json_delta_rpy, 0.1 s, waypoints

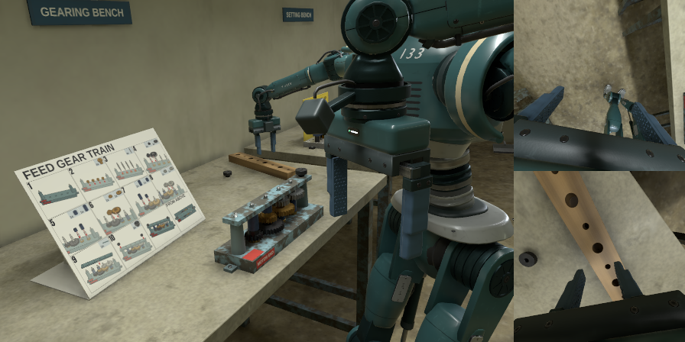R 210 -723 86, -1 1 -100, -98 -18 1, 48. L 369 381 290, 0 0 -100, 19 -98 0, 110. Base. Camera 577 766 492, -20 -93 -30, -97 23 -6

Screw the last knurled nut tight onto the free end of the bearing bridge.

{"right": {"position": {"x": 0.5, "y": -0.2, "z": -0.4}}, "left": {"position": {"x": 0.6, "y": -0.4, "z": 0.1}, "rotation": {"roll": 0.2, "pitch": 0.2, "yaw": -0.7}}, "base": {"forward": -4.5, "left": -37.5, "turn_left": 7.4}}
